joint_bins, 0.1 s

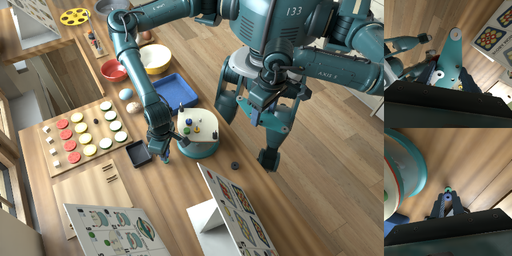R joints 92 38 -112 89 -88 70 -46, 503 -204 51, 1 0 -100, 99 10 1, 18. L joints 101 28 -85 110 102 -97 149, 383 65 242, 0 1 -100, 91 -41 -1, 59. Torso joints 444. Base. Camera 921 92 869, -54 -25 -80, -38 92 -3

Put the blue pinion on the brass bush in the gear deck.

135 130 131 134 132 135 131 35 128 128 128 128 128 128 128 125 128 128 128 128
